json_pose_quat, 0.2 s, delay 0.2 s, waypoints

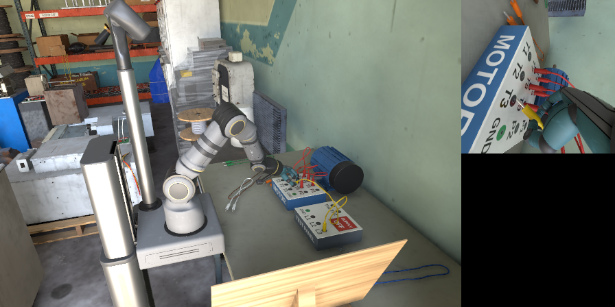R 542 145 89, 59 -45 -67, 64 77 5, 2, tips 17 28 90, 16 47 91, 6 38 52. Base. Camera 38 -936 764, 19 89 -41, 97 -23 -6
{"arm": {"position": [0.542, 0.145, 0.089], "rotation": [0.389, 0.319, 0.857, -0.116], "gripper": 0.002, "thumb": [0.017, 0.028, 0.090], "index": [0.016, 0.047, 0.091], "middle": [0.006, 0.038, 0.052]}, "base": [0.000, 0.000, 0.000]}

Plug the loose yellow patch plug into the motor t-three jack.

{"arm": {"position": [0.542, 0.145, 0.083], "rotation": [0.387, 0.325, 0.854, -0.118], "gripper": 0.000, "thumb": [0.016, 0.038, 0.086], "index": [0.018, 0.037, 0.086]}, "base": [0.000, 0.001, -0.001]}
